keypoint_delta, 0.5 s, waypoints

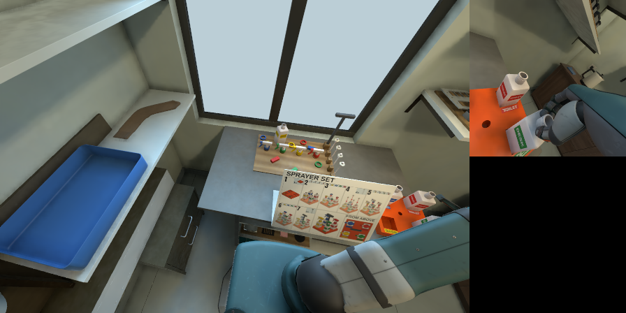R 827 695 220, 5 100 2, 96 -5 28, 18, tips 14 29 124, 24 60 125, 6 63 125. Base. Camera 855, 0 79 61, 100 0 0

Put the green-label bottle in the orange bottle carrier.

R508513505488500494498502498t500497500i500503500m500503500
